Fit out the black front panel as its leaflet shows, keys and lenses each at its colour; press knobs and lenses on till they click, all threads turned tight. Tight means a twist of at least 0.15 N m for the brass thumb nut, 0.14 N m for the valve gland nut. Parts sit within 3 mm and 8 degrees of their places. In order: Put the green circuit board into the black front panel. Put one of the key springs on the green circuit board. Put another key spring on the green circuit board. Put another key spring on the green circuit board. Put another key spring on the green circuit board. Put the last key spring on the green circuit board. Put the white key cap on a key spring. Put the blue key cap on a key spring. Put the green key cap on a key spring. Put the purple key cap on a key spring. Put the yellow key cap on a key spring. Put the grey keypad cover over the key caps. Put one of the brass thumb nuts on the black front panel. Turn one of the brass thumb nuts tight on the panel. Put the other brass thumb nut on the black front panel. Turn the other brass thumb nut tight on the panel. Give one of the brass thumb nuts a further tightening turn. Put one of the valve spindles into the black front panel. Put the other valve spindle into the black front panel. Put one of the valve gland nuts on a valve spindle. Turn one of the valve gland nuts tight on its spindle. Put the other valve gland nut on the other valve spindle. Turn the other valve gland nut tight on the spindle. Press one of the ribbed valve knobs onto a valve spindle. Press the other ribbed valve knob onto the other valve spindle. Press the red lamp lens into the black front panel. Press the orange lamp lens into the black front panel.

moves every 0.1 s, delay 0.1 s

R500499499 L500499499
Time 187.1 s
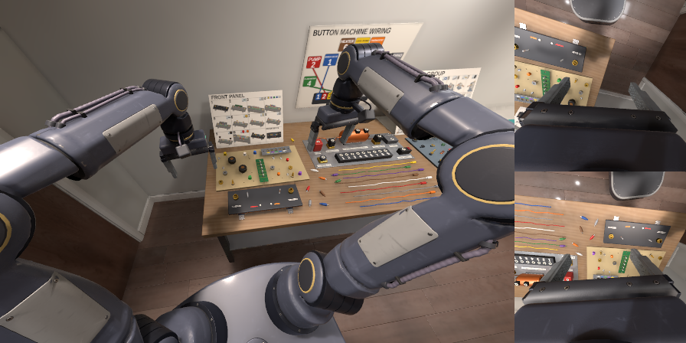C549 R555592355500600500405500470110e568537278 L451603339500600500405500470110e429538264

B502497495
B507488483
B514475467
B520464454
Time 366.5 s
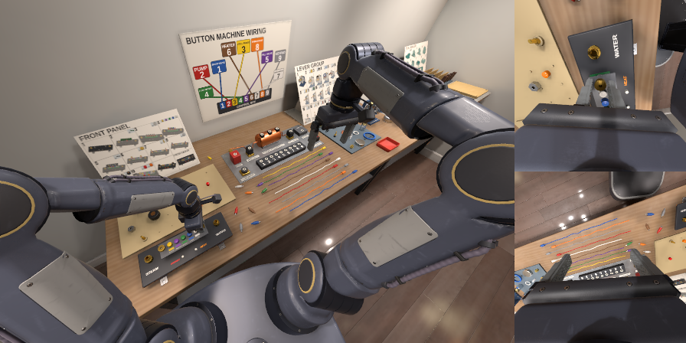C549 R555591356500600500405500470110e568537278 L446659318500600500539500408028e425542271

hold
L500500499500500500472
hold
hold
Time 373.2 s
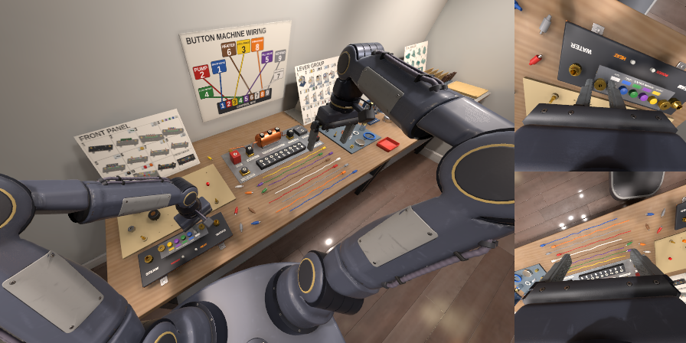C549 R555591356500600500405500470110e568537278 L446659318500600500447500415028e417545272

L499499499501446500500
L500499499501445500500e512495498
L500499499500447499500
L500500499500457499500
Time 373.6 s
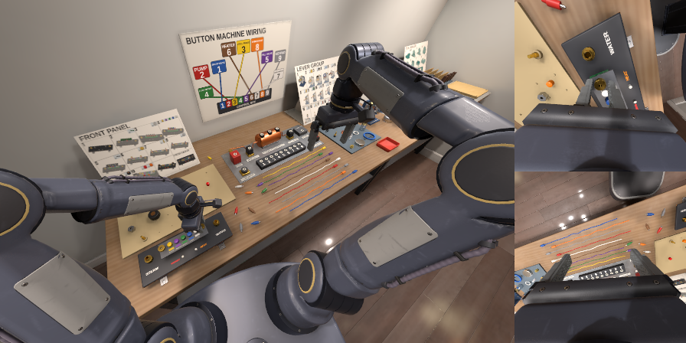C549 R555591356500600500405500470110e568537278 L446659318500600500525500403028e422542271

L500500499500479500500
hold
hold
L499499499500501500472
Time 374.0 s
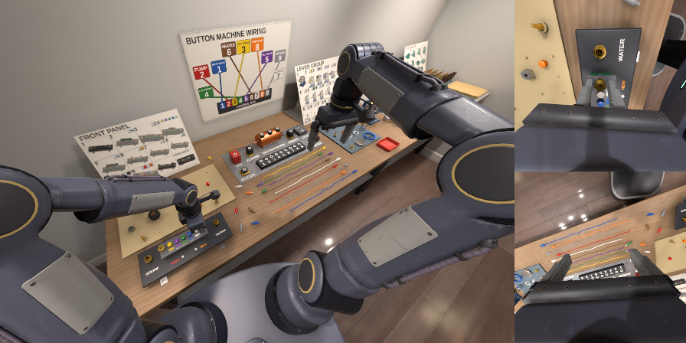C549 R555591356500600500405500470110e568537278 L446660318500600500543500410028e424542271

hold
L500499499
hold
hold
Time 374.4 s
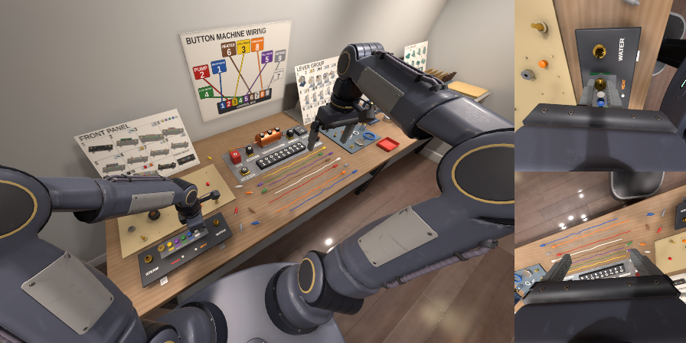C549 R555591356500600500405500470110e568537278 L446659318500600500542500409021e424542271

hold
L500499499500512500500
L500500499500534500500
L500499499501549500500
L500499499500553500500
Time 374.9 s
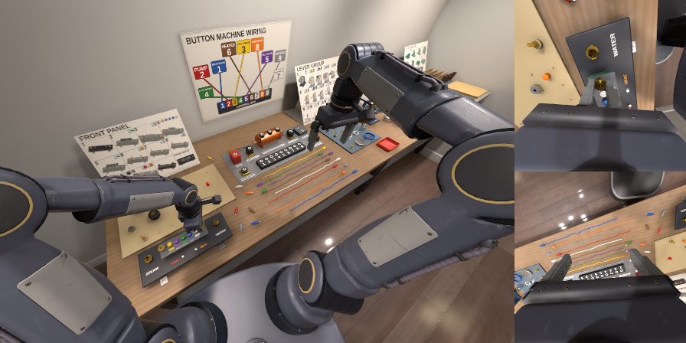C549 R555591356500600500405500470110e568537278 L446659318500600500501500400021e421543271

L500499499500554500500
L500499499500554500500e484507502
L500499499500554500500
L500499499500555500500
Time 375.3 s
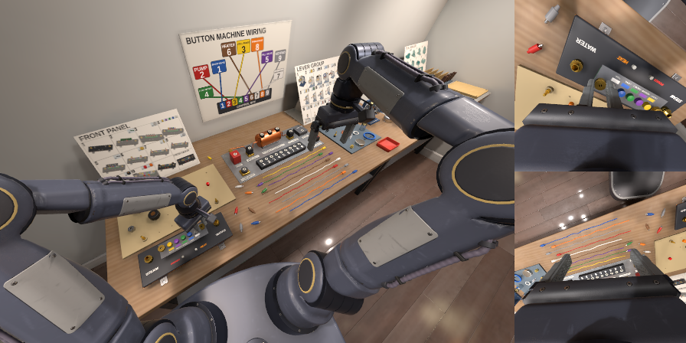C549 R555591355500600500405500470110e568537278 L446659318500600500427500431021e415545272

L500499498500554500500
L500499498500554500500
L500499498500555500500e484509502
L500499498500554500500
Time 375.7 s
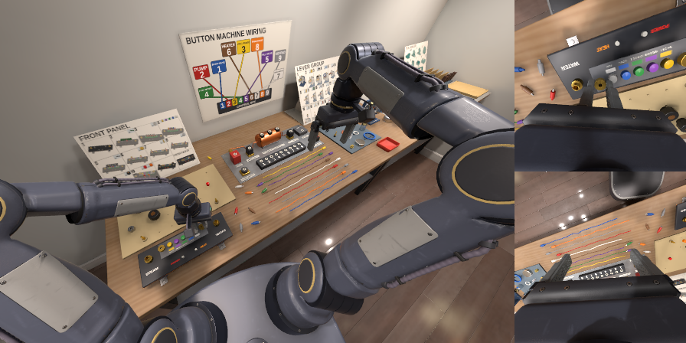C549 R555591355500600500405500470110e568537278 L446659318500600500400500505021e409549272

L499499498500554500500
L499499498500555500500
L499499498500554501500
L499499498500555501500
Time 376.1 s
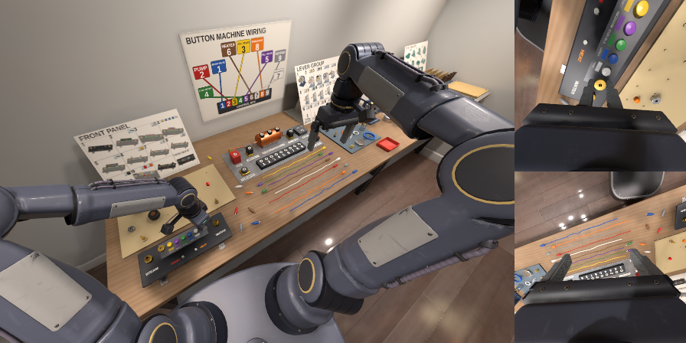C549 R555591355500600500405500470110e568537278 L446659318500600500435500576021e403552273

L499499498500555500500e485512503
L499499499500554500500
L499499499500554501500
L499499499501555501500
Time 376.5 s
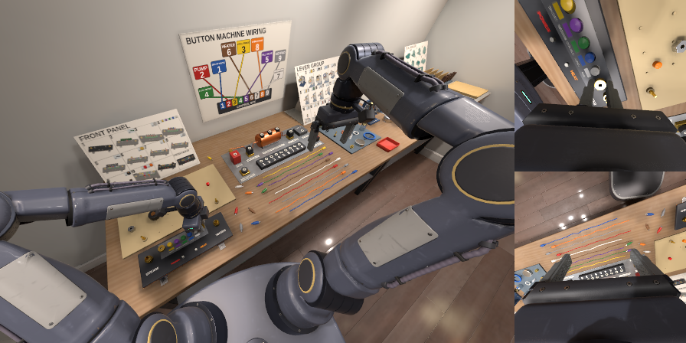C549 R555591355500600500405500470110e568537278 L447660318500600500511500599021e397557275

L499499499501554500500e486514502
L499499499500555500500
L499499499500555500500
L499499499500554500500
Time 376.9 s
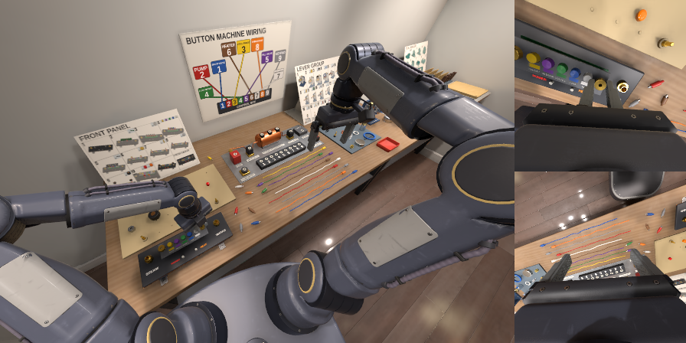C549 R555591355500600500405500470110e568537278 L447660318500600500580500561021e392563276

L499499500501554500500e488515503
L499499500501554500500
L499499500501542500500
L499499500500522500500
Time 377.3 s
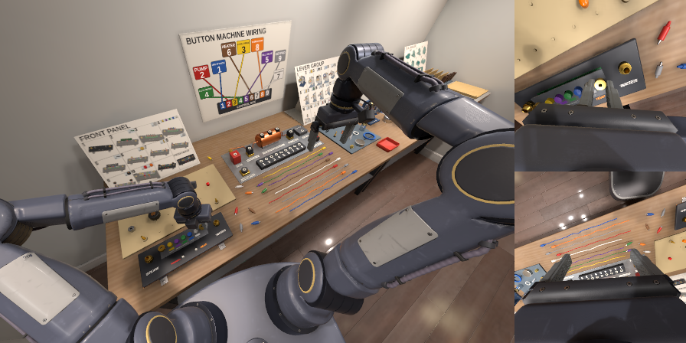C549 R555592356500600500405500470110e568537278 L446660318500600500600500491021e387569277

hold
hold
hold
L500499500501499500510
L500499500501499500507
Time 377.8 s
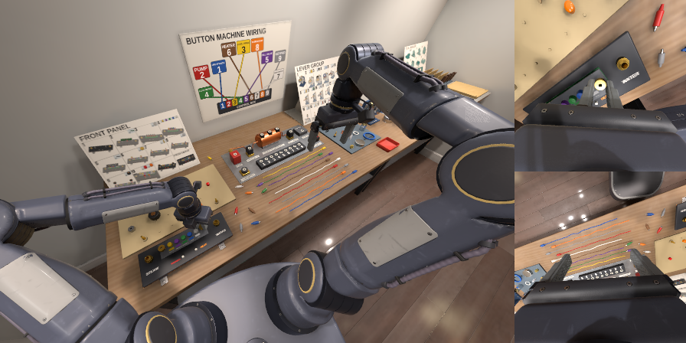C549 R555592356500600500405500470110e568537278 L446660318500600500599500485021e387569277

hold
hold
L500499499
hold
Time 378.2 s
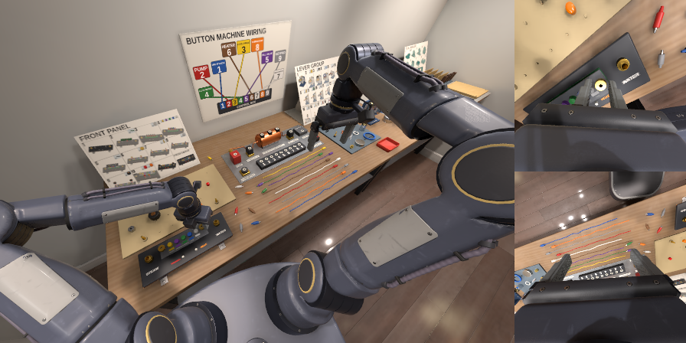C549 R555592356500600500405500470110e568537278 L446660318500600500599500486028e387569277

L500500498500488500500
L500500499500466500500e506493499
L500499499500451500500
L500499499500446500500
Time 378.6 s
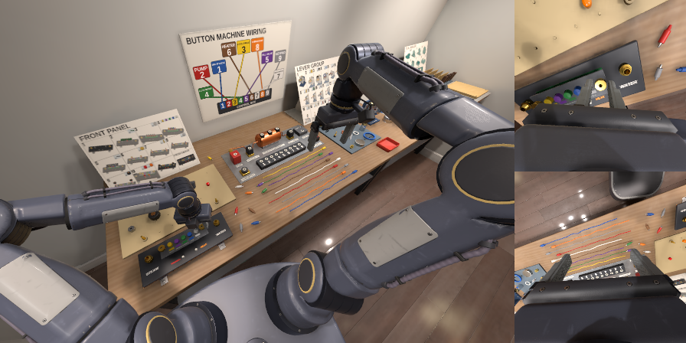C549 R555591355500600500405500470110e568537278 L446659318500600500596500528028e390566276

L500499499500445500500
L500499499500446500500e510489498
L500499499500445500500
L500500499500446499500
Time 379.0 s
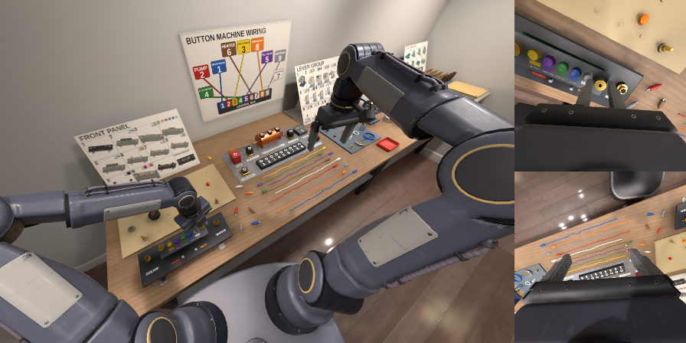C549 R555591356500600500405500470110e568537278 L446659318500600500545500589028e395560275

L500499499500446500500
L500499499500446500500
L500499499500446500500
L500500499500445500500e511491498
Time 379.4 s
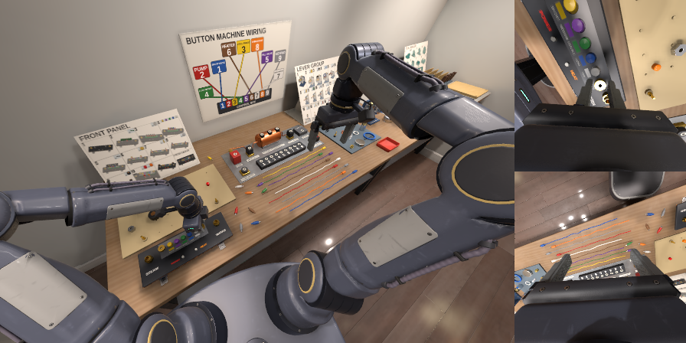C549 R555591356500600500405500470110e568537278 L446659318500600500466500594028e401554274

L500499499500446500500
L500499499500445500500
L500499499500447500500
L500500499500446500500
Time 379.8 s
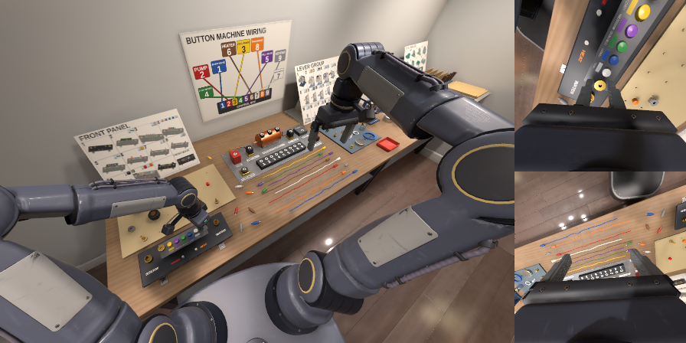C549 R555591356500600500405500470110e568537278 L446659318500600500408500540028e406550273

L500500499500446500500
L500499499501446500500e510493499
L500499499501447500500
L500499499500446499500
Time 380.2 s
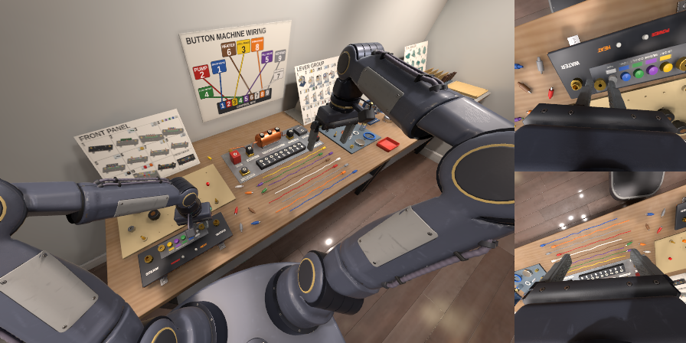C549 R555592356500600500405500470110e568537278 L446660318500600501408500462028e412547272

L500500499500445499500
L500500499500447500500
L500499499500446500500
L500499499500446500500
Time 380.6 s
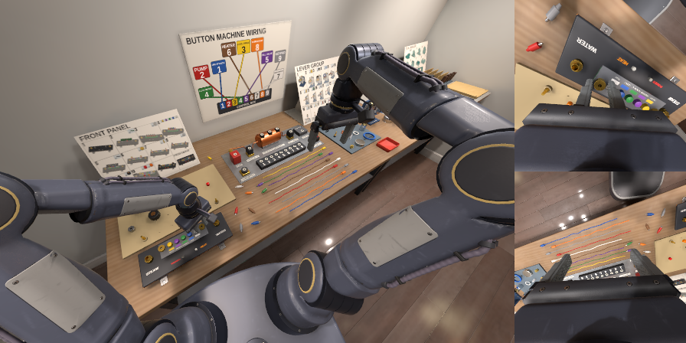C549 R555592356500600500405500470110e568537278 L446660318500600500466500406028e418544272

L499499499500446500500e511496498
L499499499500445500500
L500499499501458500500
L500499499501480500500
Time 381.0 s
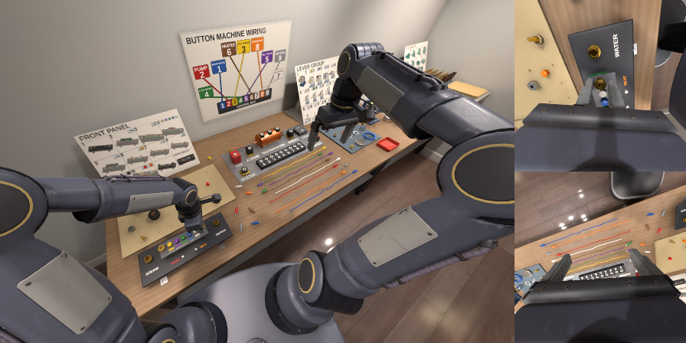C549 R555591356500600500405500470110e568537278 L446659318500600500538500408028e423542271

L500500499
hold
L500500499500501500472
hold
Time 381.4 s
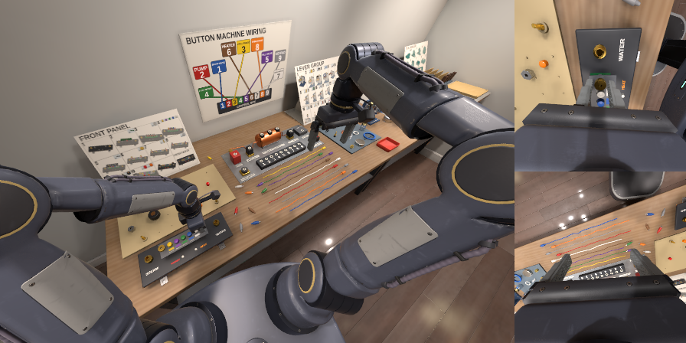C549 R555591356500600500405500470110e568537278 L446659318500600500542500409028e424542271

hold
hold
hold
hold
L499499499500512500500
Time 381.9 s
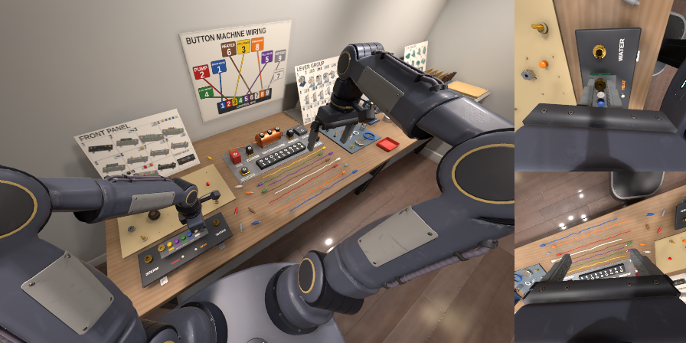C549 R555591356500600500405500470110e568537278 L446659318500600500542500409021e424542271

L499499499500534500500
L500499499500549500500
L500499499500553500500
L500499499500554500500
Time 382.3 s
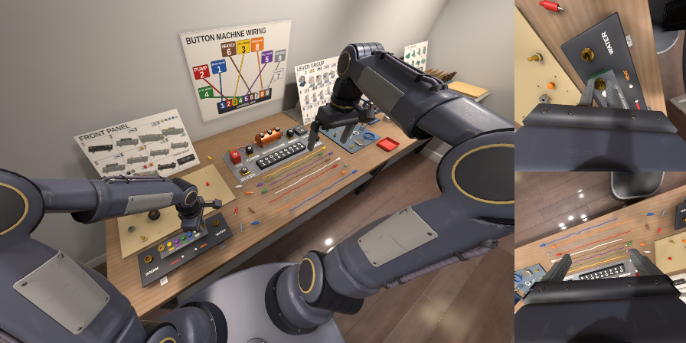C549 R555591356500600500405500470110e568537278 L446659318500600500480500402021e419543271

L500499499500554500500e483507502
L499499499500555500500
L499499499500555500500
L500499499500555500500
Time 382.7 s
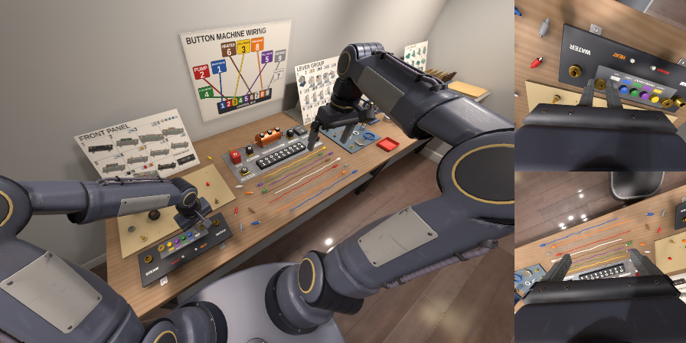C549 R555591355500600500405500470110e568537278 L446660318500600500415500447021e413546272

L500499499500554500500
L500499499500555500500
L499499499500555500500e485509502
L499499499501554500500
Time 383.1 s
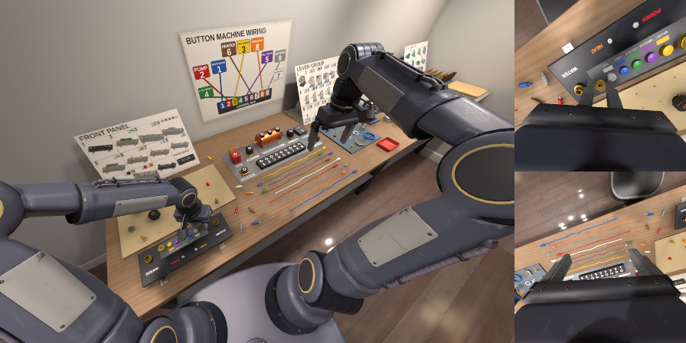C549 R555591355500600500405500470110e568537278 L446660318500600500403500526021e407550273

L499499499501554500500
L499499499500554501500
L499499499500554501500e486511503
L499499499501555501500
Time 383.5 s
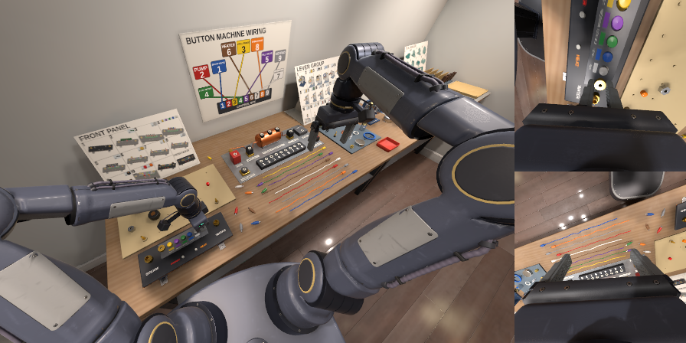C549 R555591355500600500405500470110e568537278 L446660318500600500451500587021e401554274

L499499499501555500500
L499499499500554500500
L500499499500555501500e486513503
L499499499500554501500
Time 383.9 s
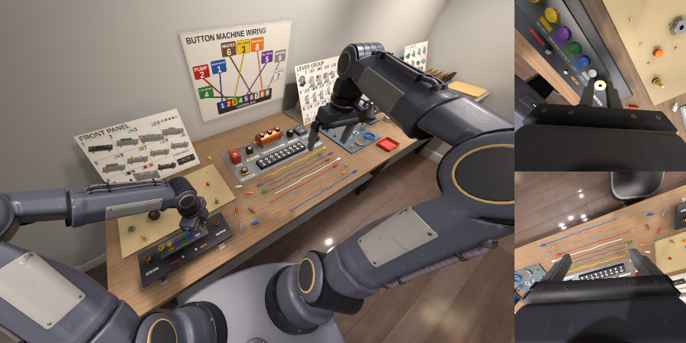C549 R555591355500600500405500470110e568537278 L446659318500600500531500595021e396559275

L499499499500553500500
L499499499500555500500
L499499499500555500500e487515503
L499499499501553500500
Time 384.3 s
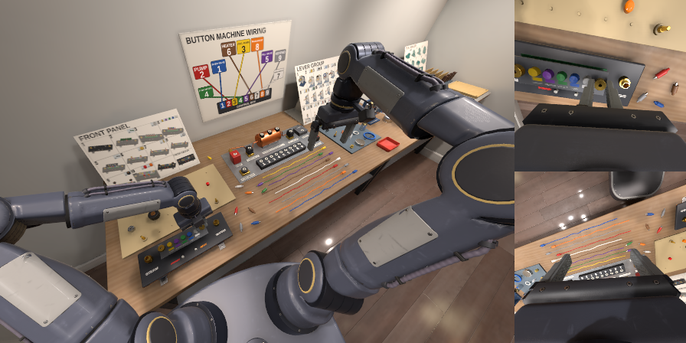C549 R555591355500600500405500470110e568537278 L446659318500600500590500544021e390565276

L500499499501555500500
L500499499500543500500
L499499499500521500500
hold
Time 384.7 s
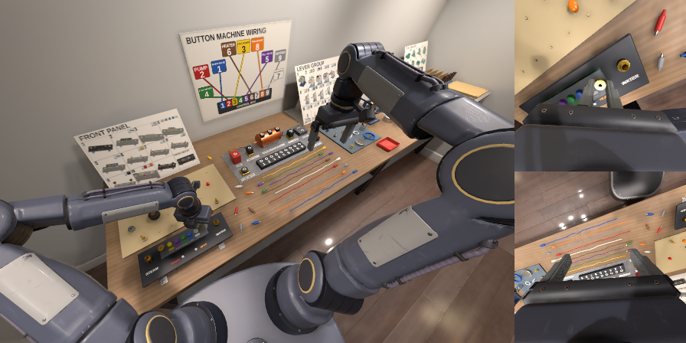C549 R555591355500600500405500470110e568537278 L446659318500600500599500486021e387569277

hold
hold
L499499499500500500510
L500499499500500500507
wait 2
L500499499
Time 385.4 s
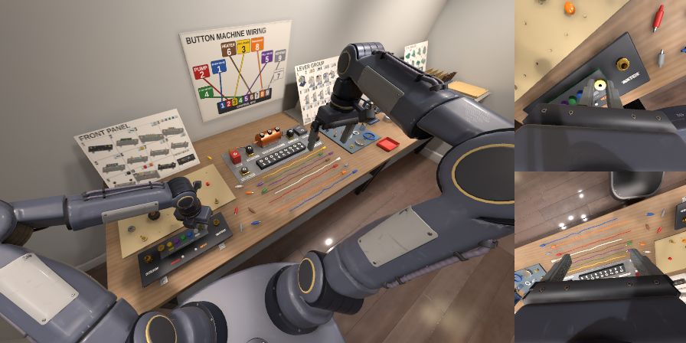C549 R555591356500600500405500470110e568537278 L446659318500600500599500485031e387569277

hold
L500499499500487500500e500499500
L500499499500466500500
L500500499500452500500
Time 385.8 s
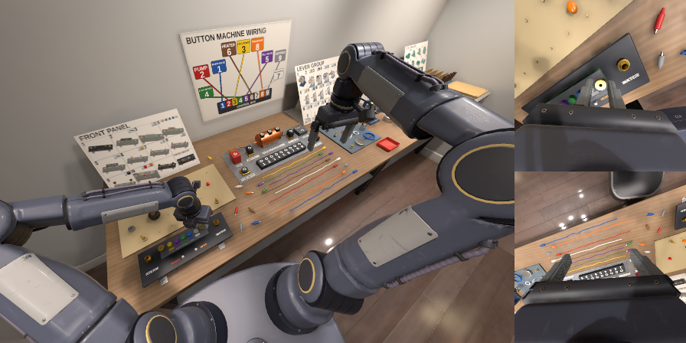C549 R555591356500600500405500470110e568537278 L446659318500600500600500500028e388567277

L500500499500447500500
L500499499500446500500e510487497
L500499499500445500500
L500499498500445500500
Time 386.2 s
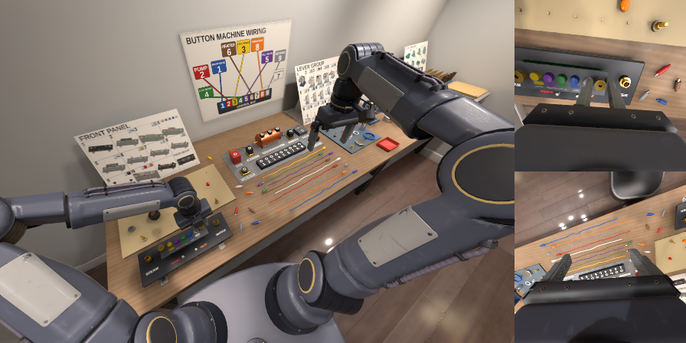C549 R555591355500600500405500470110e568537278 L446659318500600500571500571028e393561276

L500499499500445500500
L500499499500446500500
L500499499500446500500e510490498
L500499499500445500500
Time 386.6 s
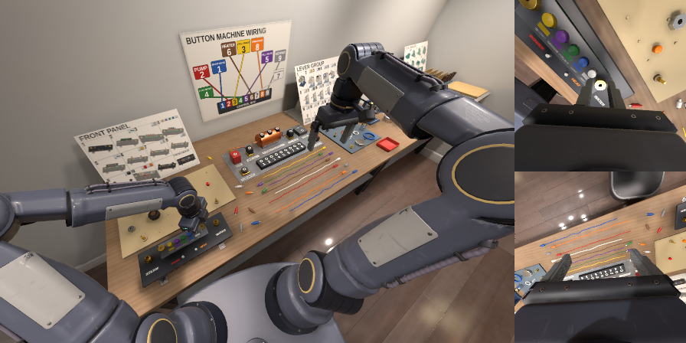C549 R555591356500600500405500470110e568537278 L446659318500600500496500600028e399556274

L500500499500445500500
L500500499500446500500
L500499499500447499500
L500499499500446499500
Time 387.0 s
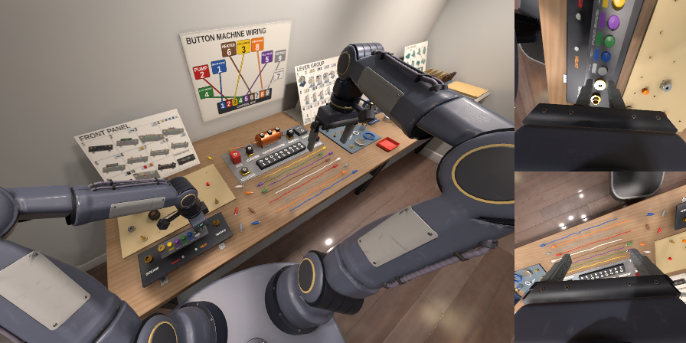C549 R555591356500600500405500470110e568537278 L446660318500600500425500566028e405551273

L500499499500446500500e511493498
L500500499500447500500
L500500499500445500500
L500499499500446500500
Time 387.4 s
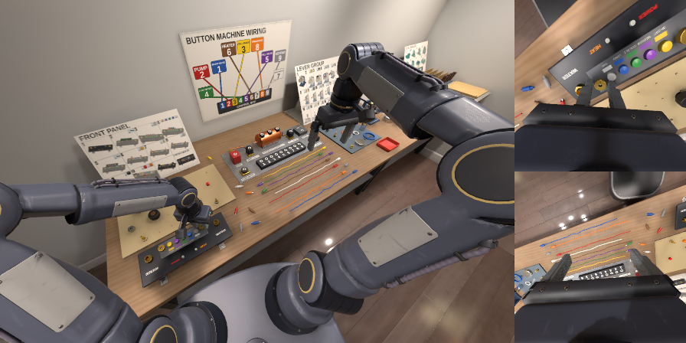C549 R555591356500600500405500470110e568537278 L446659318500600500400500491028e410548272

L500499499500446500500
L499499499500446500500
L499499500500446500500e511495499
L500499499500446500500
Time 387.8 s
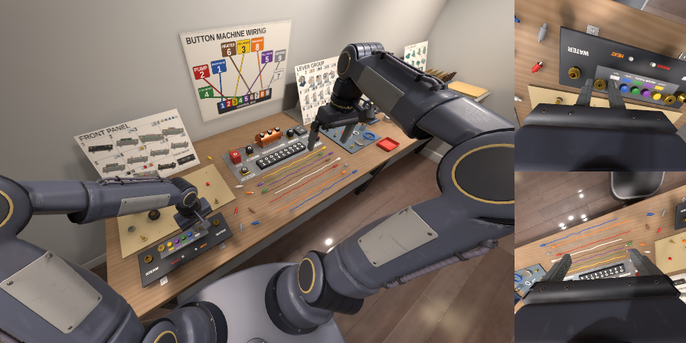C549 R555591356500600500405500470110e568537278 L446659318500600500438500421028e416545272

L500500499500446500500
L500500499501446500500
L500499499501445500500
L500499499500458500500
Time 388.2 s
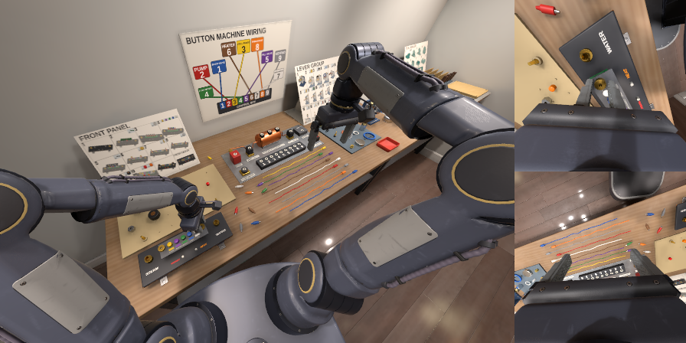C549 R555591356500600500405500470110e568537278 L446659318500600500515500401028e423542271

L500499499500479500500
hold
hold
L500500499500501500472
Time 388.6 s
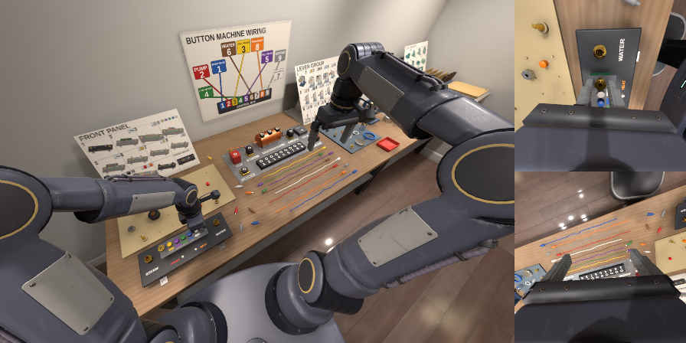C549 R555591356500600500405500470110e568537278 L446659318500600500542500409028e424542271

hold
hold
hold
hold
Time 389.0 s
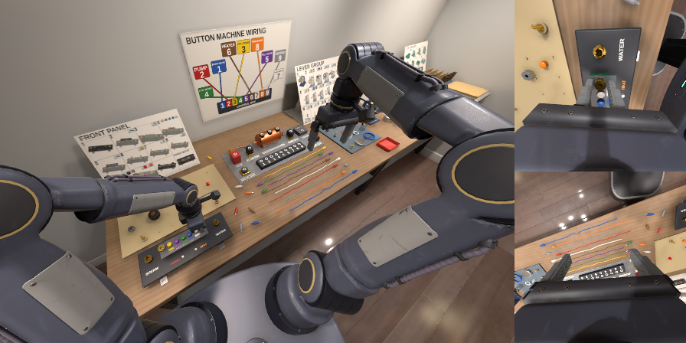C549 R555591356500600500405500470110e568537278 L446659318500600500542500409021e424542271

L499499499
L499499499500512500500
L499499499500533500500e487504501
L499499499500548500500
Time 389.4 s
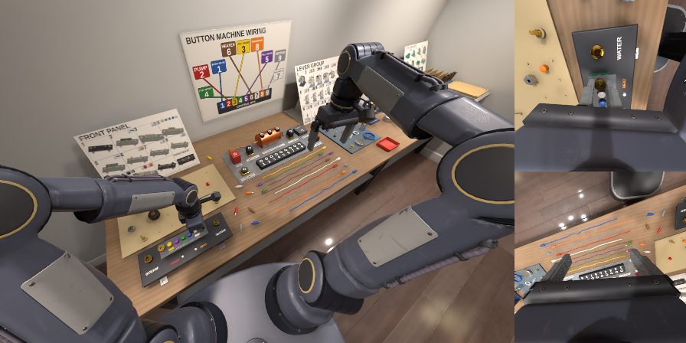C549 R555591356500600500405500470110e568537278 L446659318500600500520500402020e422542271

L499499499500553500500
L499499499500554500500
L499499499500555500500
L499499499500555500500
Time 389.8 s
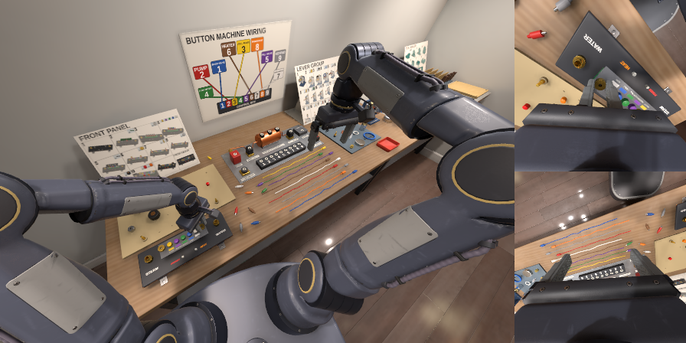C549 R555591356500600500405500470110e568537278 L446659318500600500444500417020e416545272

L499499499500555500500e484508502
L499499499500555500500
L499499499501555500500
L499499499501554500500
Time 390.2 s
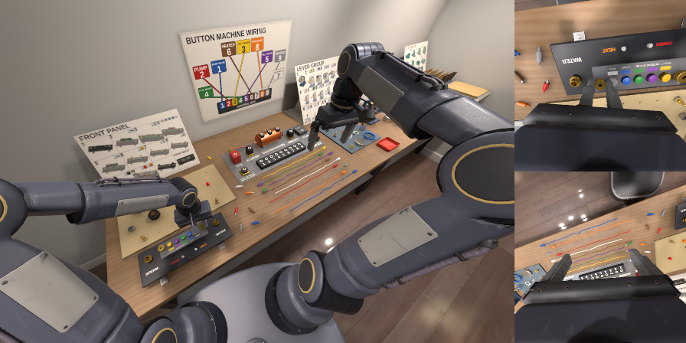C549 R555591355500600500405500470110e568537278 L446659318500600500401500486020e410548272

L499499499500553500500
L499499499500555501500e485510503
L500499499500554501500
L500499499500554500500
